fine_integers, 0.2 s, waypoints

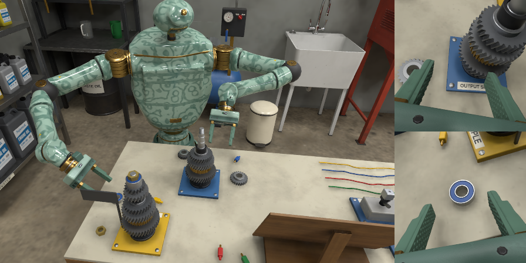R 567 -310 837, 28 71 -65, 93 -37 0, 69. L 492 134 926, 70 -32 -64, -42 -91 0, 67. Base. Camera 1275 -118 1534, -81 16 -57, 19 98 1
56660,-31026,83665,-20635,-13951,-9498,6946,49198,13437,92602,26304,-5754,12379,6694,0,0,0

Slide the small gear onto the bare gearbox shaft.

56613,-31017,83719,-20801,-13834,-9560,6946,48980,17554,88602,26419,-5585,12399,6694,-1,-1,0
